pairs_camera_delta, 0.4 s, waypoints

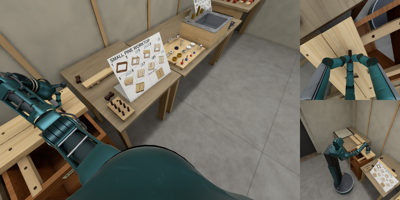R -468 29 640, 2 59 80, -15 80 -59, 5, tips 0 -9 151, 10 6 152, -10 6 151. Base. Camera 698, 0 -58 -82

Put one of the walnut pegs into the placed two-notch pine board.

position x=-1 y=+6 z=+8 rotation rx=-0.1 ry=+0.0 rz=+0.0 grip=+15 thumb thumb_x=+0 thumb_y=+20 thumb_z=-13 index index_x=-30 index_y=-16 index_z=-25 middle middle_x=+29 middle_y=-14 middle_z=-23
